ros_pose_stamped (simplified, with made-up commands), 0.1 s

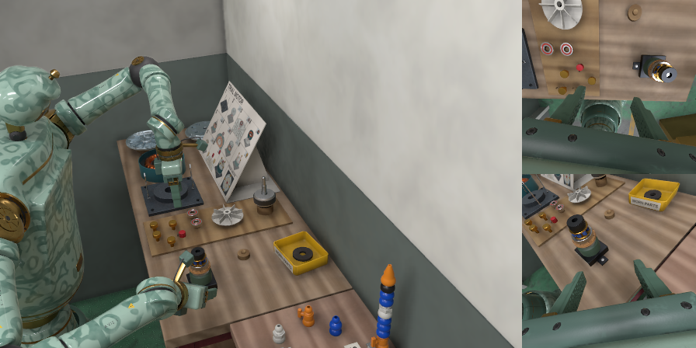R 484 -202 104, 30 74 -60, 93 -37 0, 74. L 438 61 210, 2 0 -100, 5 -100 0, 70. Camera 600 -1172 973, 5 86 -50, 100 -8 -4
right_pose: {position: {x: 0.4843, y: -0.2024, z: 0.1044}, orientation: {x: -0.740, y: -0.501, z: -0.373, w: 0.250}}
right_gripper: {position: 0.0738}
left_pose: {position: {x: 0.4379, y: 0.0609, z: 0.2100}, orientation: {x: -1.000, y: -0.023, z: -0.011, w: 0.001}}
left_gripper: {position: 0.0700}

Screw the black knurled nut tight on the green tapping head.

right_pose: {position: {x: 0.4845, y: -0.2028, z: 0.1043}, orientation: {x: -0.740, y: -0.501, z: -0.373, w: 0.250}}
left_pose: {position: {x: 0.4363, y: 0.0653, z: 0.2109}, orientation: {x: -1.000, y: -0.024, z: -0.009, w: 0.004}}
